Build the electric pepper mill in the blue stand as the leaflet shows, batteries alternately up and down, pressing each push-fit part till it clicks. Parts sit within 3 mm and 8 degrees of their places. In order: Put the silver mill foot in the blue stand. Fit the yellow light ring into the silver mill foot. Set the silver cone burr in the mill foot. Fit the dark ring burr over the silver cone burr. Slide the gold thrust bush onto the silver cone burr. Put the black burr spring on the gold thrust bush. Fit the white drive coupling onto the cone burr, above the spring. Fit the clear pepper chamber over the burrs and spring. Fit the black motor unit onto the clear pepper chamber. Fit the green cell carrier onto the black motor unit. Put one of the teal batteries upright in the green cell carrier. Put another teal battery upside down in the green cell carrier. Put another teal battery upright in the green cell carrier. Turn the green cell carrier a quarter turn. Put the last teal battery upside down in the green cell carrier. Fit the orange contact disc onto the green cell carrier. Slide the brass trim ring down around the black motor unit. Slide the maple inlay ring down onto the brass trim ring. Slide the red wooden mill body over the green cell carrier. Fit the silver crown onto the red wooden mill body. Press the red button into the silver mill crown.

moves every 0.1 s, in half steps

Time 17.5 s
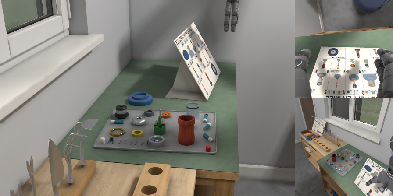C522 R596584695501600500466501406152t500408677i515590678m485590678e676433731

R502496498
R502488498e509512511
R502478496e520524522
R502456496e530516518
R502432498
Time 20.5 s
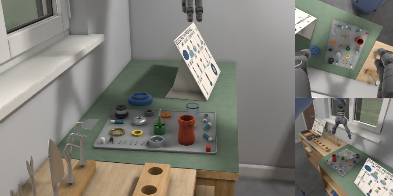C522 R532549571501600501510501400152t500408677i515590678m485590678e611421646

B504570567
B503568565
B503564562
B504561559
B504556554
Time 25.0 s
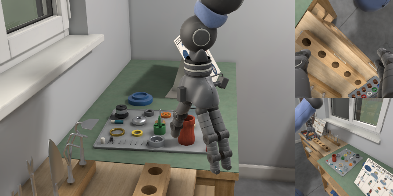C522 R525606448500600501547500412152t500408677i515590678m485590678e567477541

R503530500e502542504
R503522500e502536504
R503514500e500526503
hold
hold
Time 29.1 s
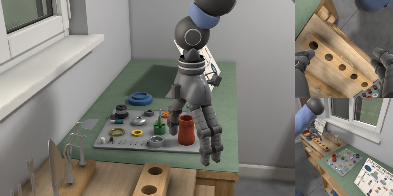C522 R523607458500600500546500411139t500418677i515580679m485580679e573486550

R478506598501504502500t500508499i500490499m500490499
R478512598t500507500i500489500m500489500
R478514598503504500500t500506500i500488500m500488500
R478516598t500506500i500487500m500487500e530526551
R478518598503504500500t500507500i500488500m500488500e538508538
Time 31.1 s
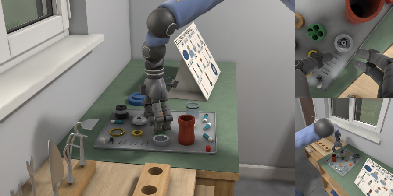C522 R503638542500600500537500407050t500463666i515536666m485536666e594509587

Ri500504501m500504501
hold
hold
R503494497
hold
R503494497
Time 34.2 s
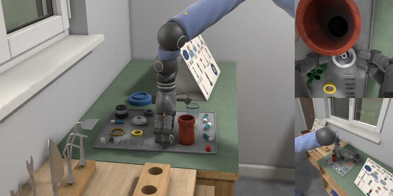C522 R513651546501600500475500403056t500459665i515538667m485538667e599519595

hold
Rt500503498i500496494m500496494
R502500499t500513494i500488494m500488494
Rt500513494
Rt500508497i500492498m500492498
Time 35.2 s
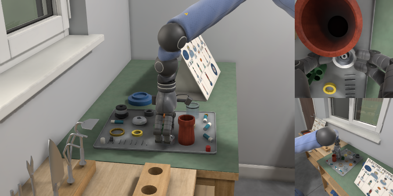C522 R513652546500600500475500403047t500464663i515533661m485533661e599519595

Rt500503497i500498498
Rt500504496i500497499m500496499
R502494499m500496499
Rt500504497i500496499
R503494497t500504498m500496498
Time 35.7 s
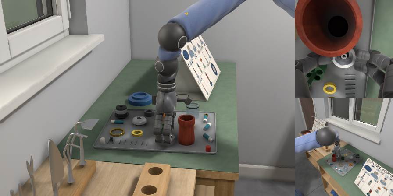C522 R513651546500600500475500403045t500465659i515532660m485533660e599519595

Ri500496499m500495498
R502494499t500505498i500495498
hold
hold
R503496500
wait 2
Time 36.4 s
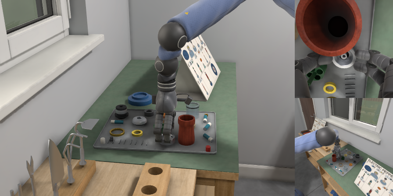C522 R513651546500600500475500403045t500465660i515532660m485532660e599519595

R502482499
R501464502500498500500
R498444513500496500500
R492430525502492499500
R490420540503488500500
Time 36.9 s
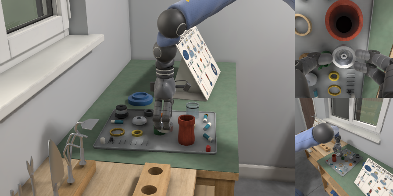C522 R511639550500600501479501402045t500465660i515532660m485532660e602513594

R490420556503486500500
R486440576502486499500
R478466590500486497500
R473488600502486499500
R472498603502486499500e488496492
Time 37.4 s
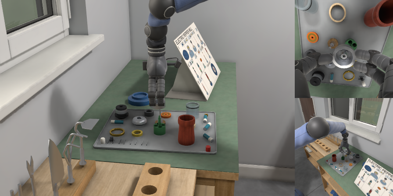C522 R505628574501600501493501400045t500465660i515532660m485532660e607504591

R477502602502486499500e482500492
R477502602503486500500e479506494
R475504600503486503500e475512495
R477506602501486502500
R477506602501486502500
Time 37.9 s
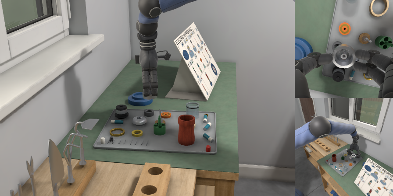C522 R498630602502600500507500400045t500465660i515532660m485532660e602505589

R477506602504486502500
R477504602504486502500
R478504600503488503500
R479506602503488503500
R480506599503486503500
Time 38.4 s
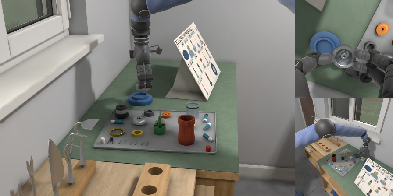C522 R491633630501600501519501402045t500465660i515532660m485532660e592510587

R482504587503488503500
R487504571503490503500
R494508542503494503500
R499512517
R503506503
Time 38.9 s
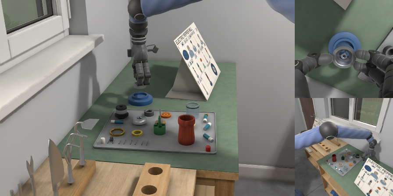C522 R488636644500600501526501403045t500465660i515532660m485532660e584517586

hold
hold
Rt500505499i500494498m500494498
R503500497
R503510497
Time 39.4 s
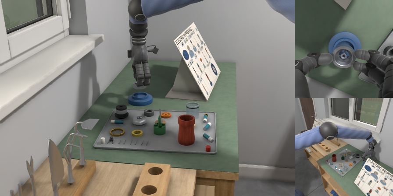C522 R488636644499600502525502403045t500464660i515531660m485532660e585517586

R502520496501500502500
R502530496
R502536496503500500500
R502528496
R503516497
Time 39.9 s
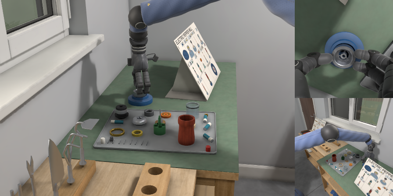C522 R487645643499600503525503403045t500464660i515531660m485532660e584521588

R504510499
R504512499
hold
R502504499
hold
hold
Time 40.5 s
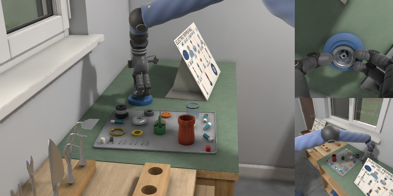C522 R488647643499600503525503403045t500464660i515531660m485532660e584523589

Rt500503499i500497499m500497499
R503498497t500500499i500499500m500499500
R503496497t500499502i500502500m500502500
R503494497t500497505i500503501m500503501
R503480497t500497506i500504502m500504502
R502468490500498500500t500501501i500499500m500499500
R503462463499494498500t500505495i500496499m500496499
R502468435497490500500t500507494i500495498m500495498
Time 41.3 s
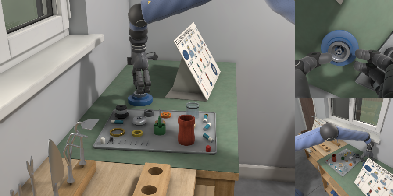C522 R487641638500600503528503404044t500465661i515532660m485532660e585519588

R501478412498490501500t500503495i500498499m500500499
R501490397500488500500t500505497i500497499m500498499
R500494392499488498500t500501499i500501500m500501500
R500498392496490498500t500499501i500502501
R500498392497490500500e493492492
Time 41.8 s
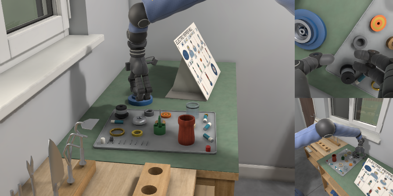C522 R487640613499600502537502407039t500468658i515530659m485531659e590511586

R501498391497488500500m500501501e491490489
R501496391497488500500t500499500
R501498391497488500500
R501498394497490500500
R501498394497490500500
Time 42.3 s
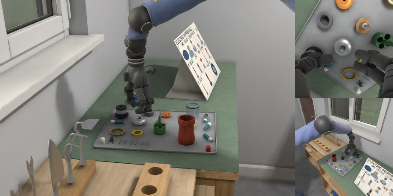C522 R486640580499600502548502412043t500466659i515532660m485532660e589507583

R502504395496488498500
R501512407497488500500
R501520436497492500500
R501524467497496500500
R504516489
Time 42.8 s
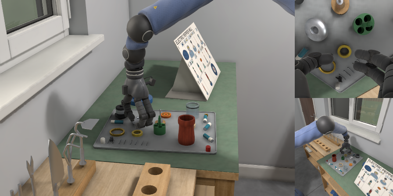C522 R486646562500600500554500416043t500466659i515532660m485532660e585509581

hold
hold
R503494500500498500500
hold
hold
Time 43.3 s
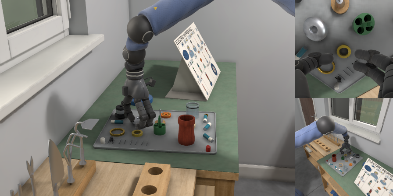C522 R486646562500600500555500417043t500466659i515532660m485532660e585509582

R502506499
R502516499
R503528500
R503536500
R503530500
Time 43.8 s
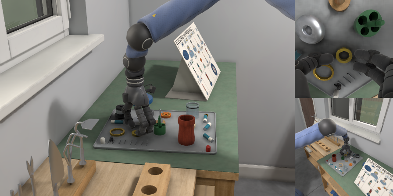C522 R486653563500600500555500417043t500466659i515532660m485532660e583513583

R502518499
R502504499
hold
Rt500505500i500496500m500496500
Rt500506500i500495500m500490500
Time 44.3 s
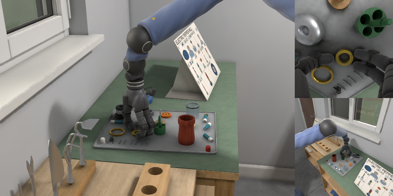C522 R486655563500600500555500417039t500468659i515530660m485530660e582515583

Ri500495500m500495500
Rt500504500i500495500m500495500
Rt500499500i500495500m500496500
Rt500498500i500499500m500499500
Rt500500499i500500499m500498499
Rt500502499i500499499
Ri500499499m500498499
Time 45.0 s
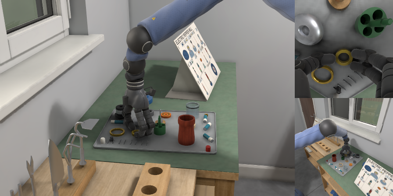C522 R486655563500600500555500417031t500471658i515525660m485524660e582515583

Rt500503499i500497499m500496498
Rt500503499
Rm500496499
hold
R503496500t500502500i500498500m500498500
R503484500500502500500
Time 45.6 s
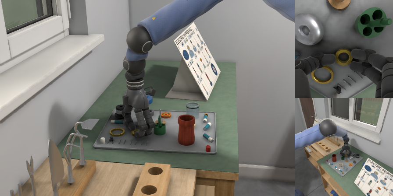C522 R486655563500600500555500417030t500471658i515524660m485524660e582515583

R502468509
R503456537500506500500m500498499
R503452568500510500500e517482501
R504458591500512500500e517488504
R504466600501510502500e512494505
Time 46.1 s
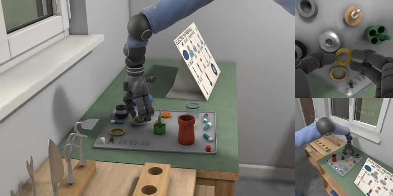C522 R486645576500600500549500413029t500471659i515524660m485523660e587510584

R504472602503510500500
R504472602503512500500
R504474602501512502500
R505476604501510502500
R505480604503510500500
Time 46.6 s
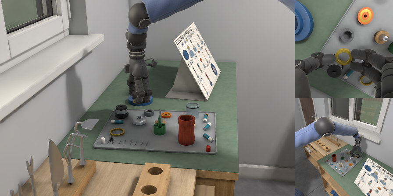C522 R487639602499600500541500409029t500471659i515524660m485523660e591509585

R505482604503510500500
R504484602503510500500t500503499i500498499
R505486604503512500500t500504499i500497499m500496499
R505492601501512502500
R506500593501512502500
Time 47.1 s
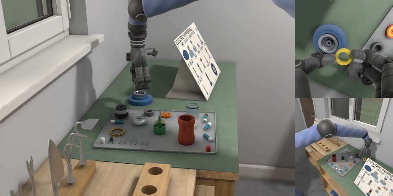C522 R487636631499600500531500405029t500472659i515524660m485523660e587514586

R504512563503510500500t500504498
R502520530
R504514507
Rt500503499m500497499
R503494497
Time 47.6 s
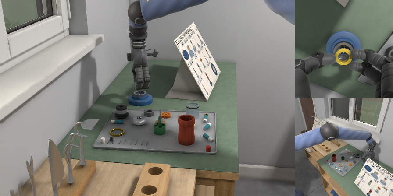C522 R487640643499600501526501403029t500472659i515524660m485523661e584519587

hold
R503498500
R503506500503500503500
R503514497504500505500
R503518497
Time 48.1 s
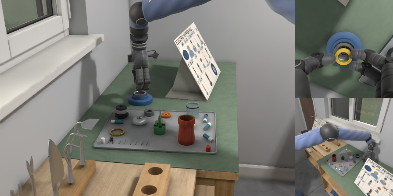C522 R487642643498600503526503404029t500471659i515524660m485523661e586519588

R502520499503500500500
R502518499
R503512497
R504502499
Rt500504498
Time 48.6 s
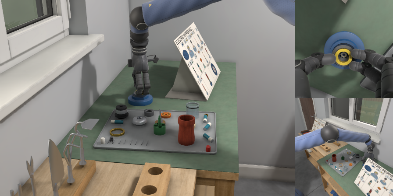C522 R487646643498600504526504404029t500471659i515524660m485523661e586522589

Rm500498499
hold
Rt500503499i500498499
Rt500501500i500499500m500499500
R503494497t500499500i500501500m500501500
Rt500497500i500502500m500502500
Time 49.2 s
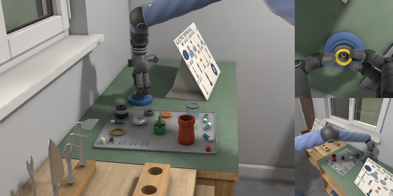C522 R487646643498600504526504404030t500471659i515524660m485523661e586522589

R503492497t500496500i500504500m500504500
R505482496500502500500t500494500i500507500m500509500
R507470486t500508499i500495499m500496499
R516464460498504501500t500507499i500495499
R522464434498508501500t500508499m500494499
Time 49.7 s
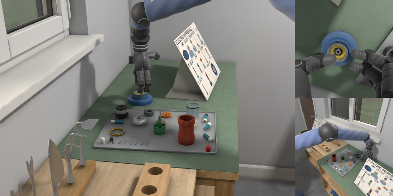C522 R489640637497600503523504403026t500474658i515523660m485523660e589517589

R526470414497508500500t500504500i500496500m500496500
R530480406497508497500
R531484405497508497500
R530484403496508498500t500499499m500499499
R531482405496508498500t500502498i500497499m500497498e521484500
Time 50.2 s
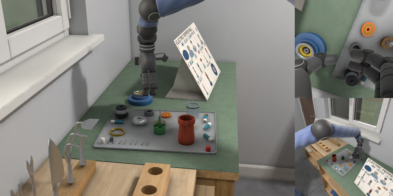C522 R497635612498600503516503401021t500476658i515520660m485520660e601509591

R531482405496508498500t500499500i500499500m500499500
R530482403496508498500t500502499i500498499m500498499
R530484403496508498500t500501501i500501501m500501501
R530492409497508497500
R526502420497508497500
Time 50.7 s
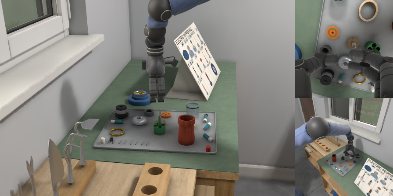C522 R504633589499600502509502400019t500478658i515520660m485519660e608504591

R517512446496506498500i500501500
R509520477m500501500
R503514492
hold
hold
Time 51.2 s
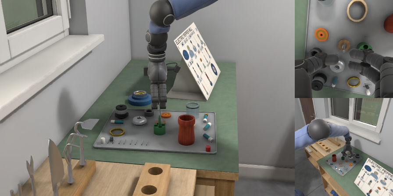C522 R506636581500600500506500400020t500478658i515520660m485520660e608507593

hold
hold
R504506499
R504518499
R504530499
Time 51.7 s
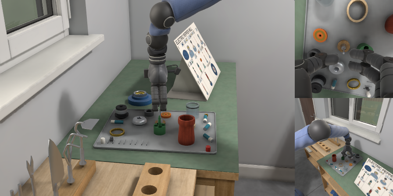C522 R506638581500600500506500400020t500478658i515520660m485521660e607508593

R503536497
R502530499
R502518499
R503506500
hold
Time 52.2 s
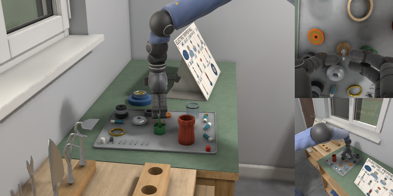C522 R506646581500600500506500400020t500478658i515520660m485521660e605512595

hold
Rt500504500i500496500m500496500
Rt500505500i500495500m500495500
Ri500495500
Rt500504500i500495500m500495500
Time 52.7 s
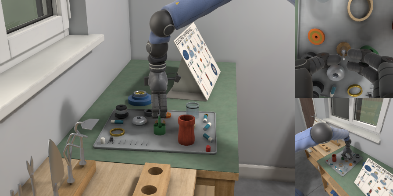C522 R506646581500600500506500400011t500483658i515516660m485516660e606512595

Rt500503500i500495500m500495500
Rt500503500i500495500m500495500
Rt500503500i500495500m500495500
Rt500504500i500495500m500495500
Rt500504500i500496500m500495500
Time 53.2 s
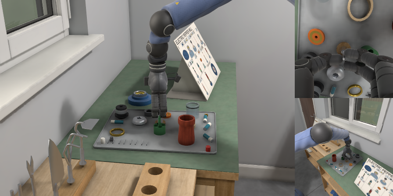C522 R506646581500600500506500400000t500487659i515509660m485509660e606512595

Rt500504500i500499500
Rt500500499i500499499m500500499
Rt500501498i500497498m500500499
hold
Rt500503499i500496499m500498500
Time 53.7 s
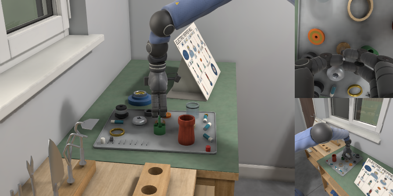C522 R506646581500600500506500400000t500488658i515509661m485507659e606512595

hold
Rt500502500m500499500
hold
R503494497
R503480497i500497498
R501464502
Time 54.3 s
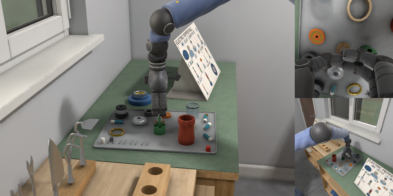C522 R506643581500600500506500400000t500488659i515509661m485506659e606511594

R497450515500498500500
R492446533500496500500
R481458564499494498500
R472472587499492498500
R467482600498490501500
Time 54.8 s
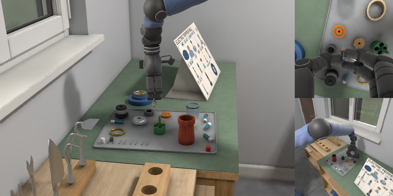C522 R501633597501600499511499401000t500488659i515508661m485506659e605506591

R468484601500490500500
R470484603500492500500e450512482
R468482601501492502500t500502499i500497498
R469482603501492502500i500496498
R471486601500492500500m500499500
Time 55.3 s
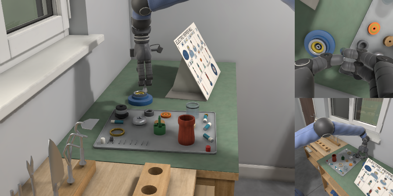C522 R491630625501600497520497402000t500488659i515508661m485506659e594509587

R472492593501492502500e429546485
R475496585503492500500t500503498e434564494
R485506563503494500500e445566500
R493520535501496502500
R500518513t500502499
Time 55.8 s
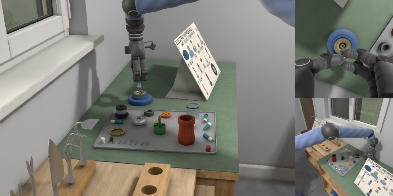C522 R486633643502600497525496403000t500489659i515508661m485505659e580520585

Rt500501499i500497498m500501500
R503494497
hold
hold
R502504499503500495500
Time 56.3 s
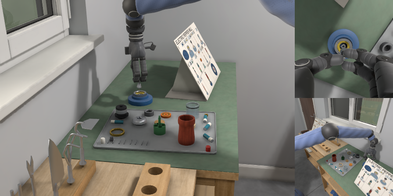C522 R486633643502600498525497403000t500488658i515508660m485506659e580521585

R502510496508500488500
R502518496509500489500
R503522497506500492500
R504520499
R504516499
